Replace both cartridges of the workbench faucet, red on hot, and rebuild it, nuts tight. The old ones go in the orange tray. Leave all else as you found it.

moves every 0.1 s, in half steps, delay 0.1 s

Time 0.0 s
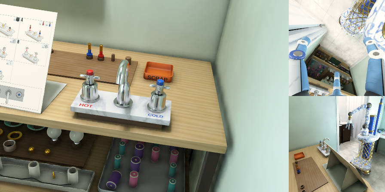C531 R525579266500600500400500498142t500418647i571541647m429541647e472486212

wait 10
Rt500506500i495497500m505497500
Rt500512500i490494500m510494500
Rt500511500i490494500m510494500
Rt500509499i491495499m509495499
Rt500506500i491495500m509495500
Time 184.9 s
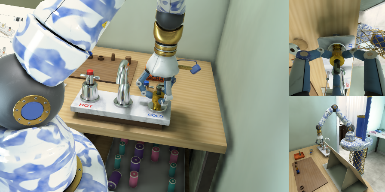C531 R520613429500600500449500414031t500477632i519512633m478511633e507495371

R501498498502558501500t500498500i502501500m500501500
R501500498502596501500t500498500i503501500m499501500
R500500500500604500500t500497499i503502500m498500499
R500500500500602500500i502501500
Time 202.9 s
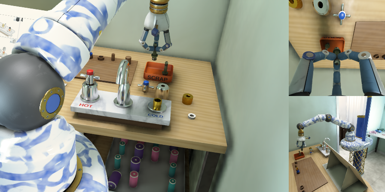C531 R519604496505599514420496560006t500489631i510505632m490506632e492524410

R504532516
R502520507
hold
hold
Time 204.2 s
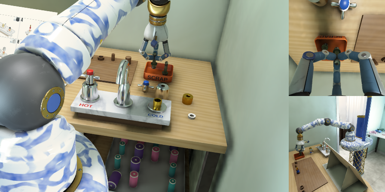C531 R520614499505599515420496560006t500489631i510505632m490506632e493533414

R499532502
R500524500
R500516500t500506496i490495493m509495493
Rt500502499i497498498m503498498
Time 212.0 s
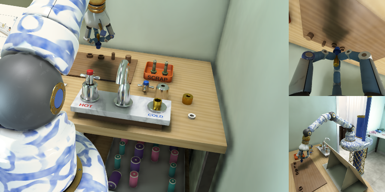C531 R470602506500593537402493517007t500488632i510506632m491506630e476509407

R587472397485504502500
R589472397485504502500
R591472400485506500500
R589474399485506500500
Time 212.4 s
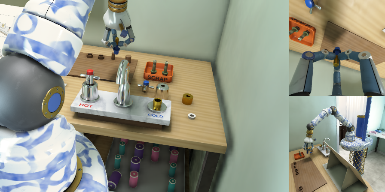C531 R492595482501596527403495522007t500488632i510506632m491506630e485497393

R589474399485504502500
R589472399485504502500
R581478397485504500500m507494495
R568488397487504500500
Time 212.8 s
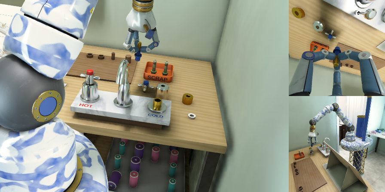C531 R508590462501598519403496525007t500488632i510506632m491506630e490489379

R551498400487504500500
R536506407489504501500
R523512415491504502500
R519518424492504500500
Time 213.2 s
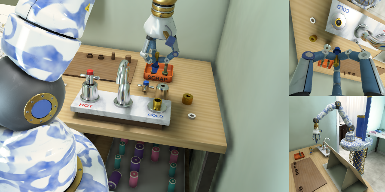C531 R518591439501599511404498528007t500488632i510505631m491505630e489485369

R513528443492502500500t500509493i492493493m504495497
R507536462t500508494i493493494m503496499e516504494
R504538480i494494494m502497499
R502532492
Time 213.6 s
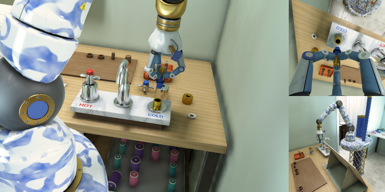C531 R520598430501600508404499529007t500488632i510505631m490506631e492485367

R501522498m503496498
R500514500
R500506500
hold
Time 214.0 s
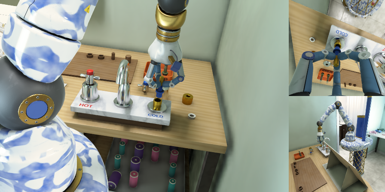C531 R520602429501600508404499529008t500488632i510505631m490506631e493486369

hold
R500500500
R500504500501500498500
R498508499501500496500
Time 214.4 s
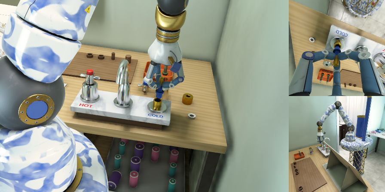C531 R520602429502600508404499529008t500488632i510505631m490505631e493486369

R496510499504500495500
R496510499
R498510499
R500512500
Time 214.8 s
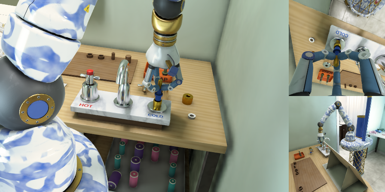C531 R519605429504599510404501529008t500488632i510505631m490505631e492486369

R500512500
R500510500
R500510500
R500510500
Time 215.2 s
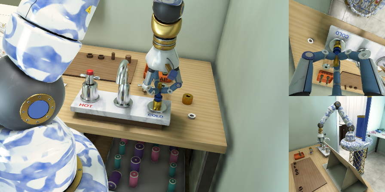C531 R519607429504599510404501529008t500488632i510505631m490505631e494487371

R500510500
R500512500
R500512500
R500498500t500509493i493493495m505495497
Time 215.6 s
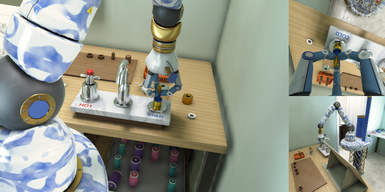C531 R520609429504599510404501529008t500488631i510505630m490506631e494488372

Ri492493495m506494496
hold
hold
hold
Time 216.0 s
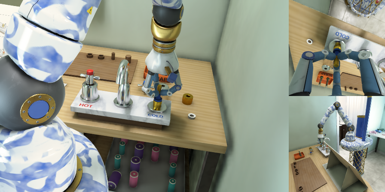C531 R520608429504599509404501529007t500488632i510505631m490505632e494488371

hold
R500500500t500507495i494495496m504496497
Rt500502499i498499499m501499499
Rt500499500i501500500m499500500
R500498500
R500488500i501501500m499500500
R500476500t500499500i501501500m499501500
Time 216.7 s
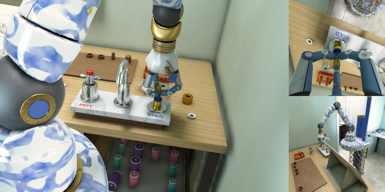C531 R519608429504599510404501529010t500486632i511505632m488506632e494487371

R500458500t500495500i505503500m495503500
R502448501t500488500i510506501m490506500
R511454503500498500500t500489500i510506501
R524472505498496499500
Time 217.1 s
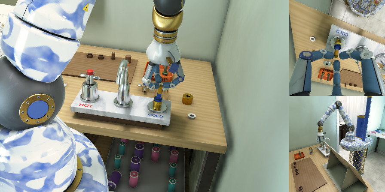C531 R520598430504599510404501529029t500476632i519510632m480511632e490484367

R541496510496490501500i503503500m497502500
R559518513493484502500
R574536518493480502500
R582544520491480502500
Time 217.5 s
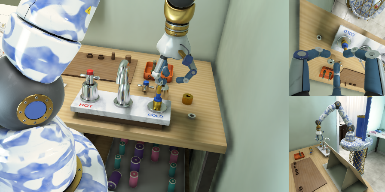C531 R532601432502600506402501518036t500474632i522513632m478512632e499490371

R578544517493480502500
R569542514494482500500
R553542512496488499500
R534546510498492499500
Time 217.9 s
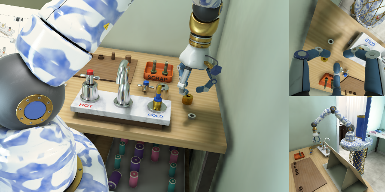C531 R547610436500600500400500506036t500474632i522513632m478513632e511503377

R515554505
R504560501
R500556500
R500544500
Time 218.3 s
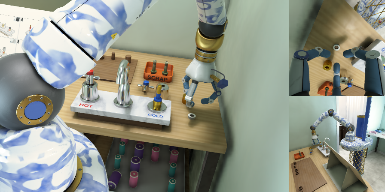C531 R549621436500600500400500504036t500474632i522513632m478513632e516510381

R500528500
R500516500
R500508500
hold
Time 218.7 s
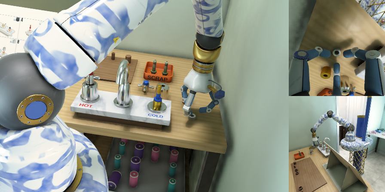C531 R549627436500600500400500504036t500474632i522513632m478513632e517512382

hold
hold
R500500500
R500506500
R501510498
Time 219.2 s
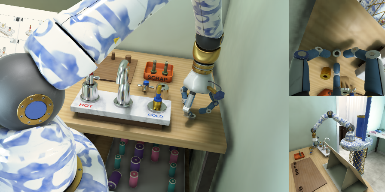C531 R549627436500600500400500504036t500474632i522513632m478513632e517512382

R501512498
R500512500
R500510500
R500510500
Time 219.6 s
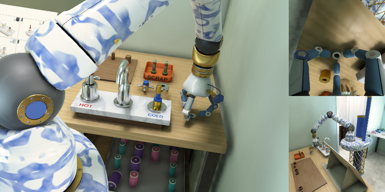C531 R549630436500600500400500504036t500474632i522513632m478513632e517514383

R500510500
R500512500
R500512500
R500510500t500503500i498499500m502499500
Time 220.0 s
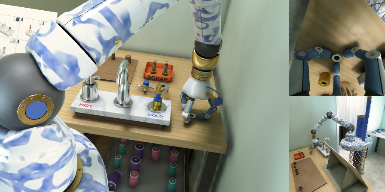C531 R549632436500600500400500504036t500474632i522513632m478513632e518515384

R500500500t500505501i497498501m504498501
hold
R500500500t500504500i496498500m504498500
Rt500503500i496498500m504498500
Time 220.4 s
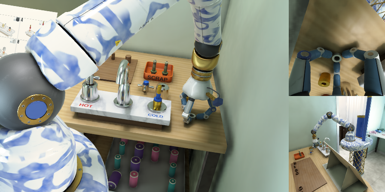C531 R549632436500600500400500504026t500480632i518511632m482510632e518515384

Rt500503500i496498500m504498500
Rt500503500i496498500m504498500
Rt500503500i496497500m504498500
Rt500500499i499499499m502499499
Rt500502498i496498497m504498497
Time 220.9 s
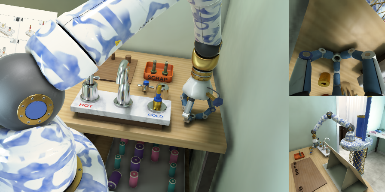C531 R549632436500600500400500504020t500481633i516509633m485509633e518515384

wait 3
Ri497498498
hold
hold
R500486500
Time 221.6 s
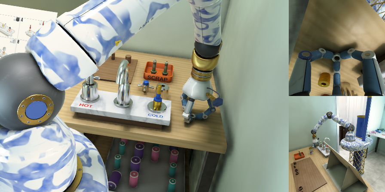C531 R549632436500600500400500504020t500482632i515509632m485509632e518515384

R500468500
R498440499
R496418499
R487404496500504500500
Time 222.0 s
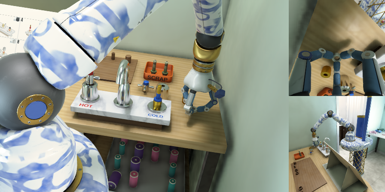C531 R548618436500600501400500504020t500482632i515509632m485509632e515508380

R473404494499510502500
R453414490499516502500
R439428486498520501500
R425446484498524501500
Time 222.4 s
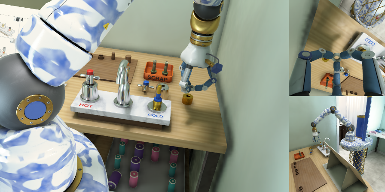C531 R538601433500600500401500517020t500482632i515509632m485509632e505495374

R422464483499526502500
R425478484499526502500
R436490485499522502500
R453504490499516502500
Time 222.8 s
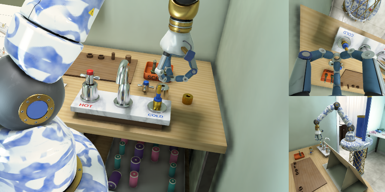C531 R523597430500600501406500534020t500482632i515509632m485509632e494487370

R467516492499512502500
R482520497
R494516498
R500510500
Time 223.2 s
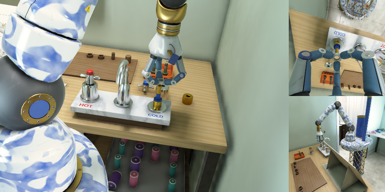C531 R520600429500600500407500537020t500482632i515509632m485509632e493487371

hold
R500500500
hold
Rm503497498
hold
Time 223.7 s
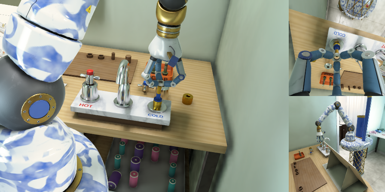C531 R520600429500600500407499537020t500482632i515509632m485508632e493487371

R500502500
R500506500
R500510500
R500512500
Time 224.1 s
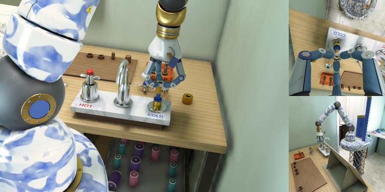C531 R520602429500600500407499537020t500482632i515509632m485508632e493487372

R500512500
R500510500
R500510500
R500512500
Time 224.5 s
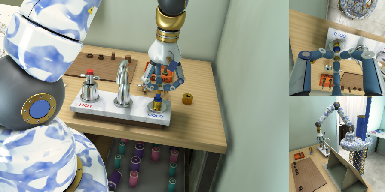C531 R520605429499600500407499537020t500482632i515509632m485508632e494488373

R500512500
R500510500
R500510500
R500510500
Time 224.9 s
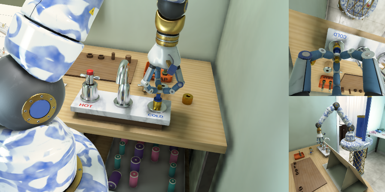C531 R520607429500600500407499537020t500482632i515509632m485508632e495489374

R500512500
R500512500
R500512500
R500510500
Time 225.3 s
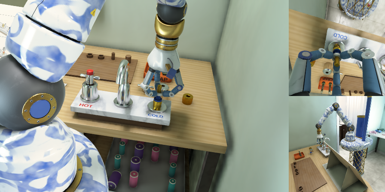C531 R520610429499600500407499537020t500482632i515509632m485508632e496490375

R500510500
R500510500
R500512500
R501512498
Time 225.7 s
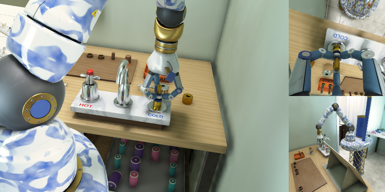C531 R520612429499600500407499537020t500482632i515509632m485508632e497491376

R501510498
R500510500
hold
R500498500
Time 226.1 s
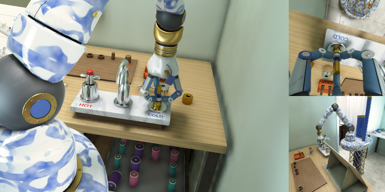C531 R520613429500600500407500537019t500482632i515509631m485508632e497492377

Rm503499499
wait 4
Rt500501499i498499499m502499499
Rt500501500i499500500m501500500
Rt500499500i501500500m499500500
R500498500
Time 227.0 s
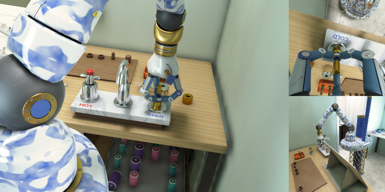C531 R520613429500600500407500537021t500481632i516509632m484508632e497492377

R500486500t500499500i501500500m499500500
R500472500t500498500i501501500m499501500
R500450500t500494500i505504500m494504500
R500434500t500489501i510506500m490507500
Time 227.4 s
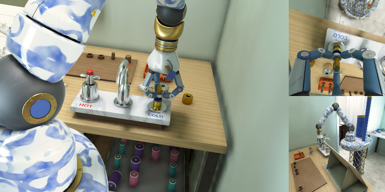C531 R520607429500600500407500537026t500478632i518510632m482509632e495489374

R505436506
R512452514498502499500t500495500i506503501
R531480530498510499500
R545506545500518500500
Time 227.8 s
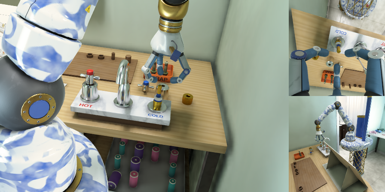C531 R523597433500600500408500540045t500469633i526515632m474515632e493488372

R559526562500522500500
R569536571500526500500
R574542574502526501500
R571542569502524499500
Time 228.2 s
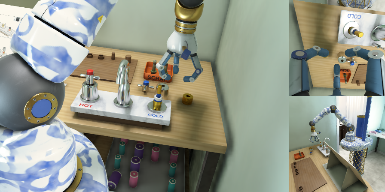C531 R539605449499600499418500558046t500469632i527515633m473515632e503501385

R561542560501522498500
R548542550501520498500
R531544535502512499500
R518542518
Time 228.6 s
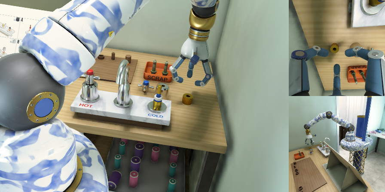C531 R548614458499600499425500567046t500469632i527515633m473515632e509516395

R508532507502502499500
R503520503
R500508500
R500502500
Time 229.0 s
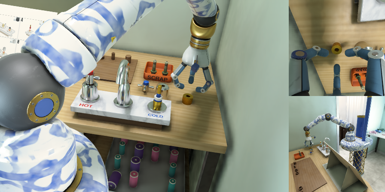C531 R548618458500600500426500567046t500469632i527515633m473515632e510519396

R500500500
hold
R500502500
R500508500
R500516500
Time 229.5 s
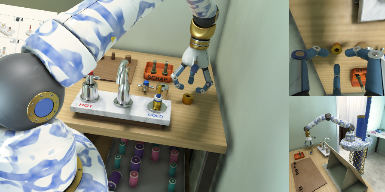C531 R549619458500600500426500567046t500469632i527515633m473515632e510520396

R500528500
R500538500
R500540500
R500536500t500501500i498499500m502499500
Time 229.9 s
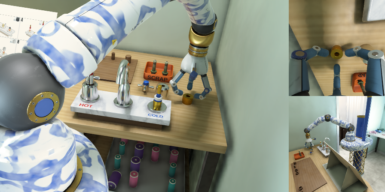C531 R549626458500600500426500567046t500469632i527515633m473515632e511524398

R500524500t500503500i496498500m504498500
R500516500t500503500i496498500
Rt500504500i496498500m504498500
Rt500505500i496497500m504497500
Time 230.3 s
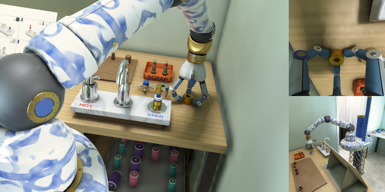C531 R549630458500600500426500567038t500473632i523513633m477514632e512526398

Ri496497500m504497500
Rt500504500i496497500m504497500
Rt500498500i500501500m504498500
Rt500500499i497499498m502499499
Rt500503498i493496496m505497497
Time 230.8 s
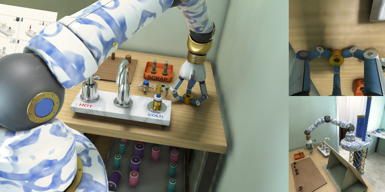C531 R548630458500600500426500567031t500475633i520512633m481511633e512526398

Rm505497496
R500498500500498500500t500505498i492496496m507497496
R500490500500490500500
R501476498501480498500
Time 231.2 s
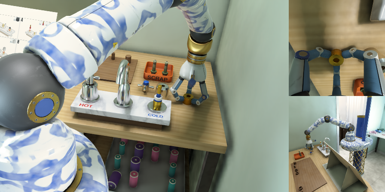C531 R549629459500600500424500565028t500476632i519511632m481510632e512526398

R501454498501462498500
R498436499500446500500
R497428497500436500500t500505497i492495495m508496495
R492432491500434500500t500506497i491495495m509496495
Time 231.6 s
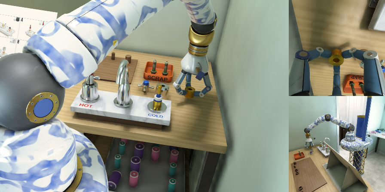C531 R548619458500600500408500539028t500476632i519511632m482510632e512519394

R482442482498432499500i490494494m510495495
R471454470498432499500t500506497
R462462461500432500500
R458468454500432500500
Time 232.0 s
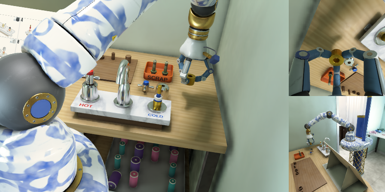C531 R543607452501600500402501483028t500477632i519510632m482510632e511508386

R454472453498432501500
R454474453498432501500
R454474453499432502500
R454474451500432500500
